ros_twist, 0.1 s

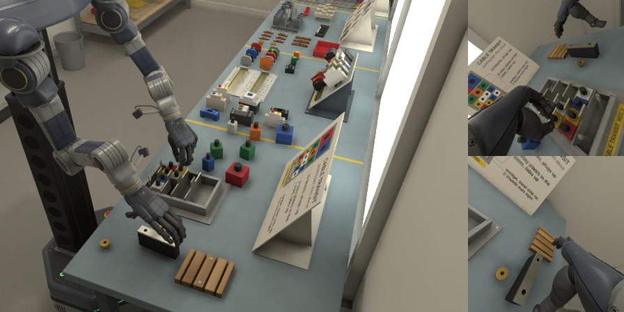R 480 -314 98, -1 -9 -100, 100 -10 0, 96, tips 15 -36 106, 21 130 107, 4 130 108, -12 131 105, -31 124 85. L 423 -25 92, 4 -3 -100, -85 52 -5, 16, tips 15 -31 124, 25 -62 126, 7 -62 125, -10 -43 57, -22 -41 51. Base. Camera 877 -953 960, -22 74 -63, 95 32 5

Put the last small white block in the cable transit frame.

right_twist: {linear: {x: 0.000, y: 0.000, z: 0.000}, angular: {x: 0.00, y: 0.00, z: 0.00}}
right_gripper: {position: 0.096}
right_thumb: {thumb_x: 0.000, thumb_y: 0.000, thumb_z: 0.000}
right_index: {index_x: 0.000, index_y: 0.000, index_z: 0.000}
right_middle: {middle_x: 0.000, middle_y: 0.000, middle_z: 0.000}
right_ring: {ring_x: 0.000, ring_y: 0.000, ring_z: 0.000}
right_little: {little_x: 0.000, little_y: 0.000, little_z: 0.000}
left_twist: {linear: {x: 0.031, y: 0.154, z: 0.066}, angular: {x: 0.07, y: 0.03, z: -0.35}}
left_gripper: {position: 0.021}
left_thumb: {thumb_x: 0.000, thumb_y: 0.000, thumb_z: 0.000}
left_index: {index_x: 0.000, index_y: 0.000, index_z: 0.000}
left_middle: {middle_x: 0.000, middle_y: 0.000, middle_z: 0.000}
left_ring: {ring_x: 0.000, ring_y: 0.011, ring_z: 0.037}
left_little: {little_x: 0.009, little_y: 0.016, little_z: 0.038}
cmd_vel: {linear: {x: 0.000, y: 0.000}, angular: {z: 0.00}}
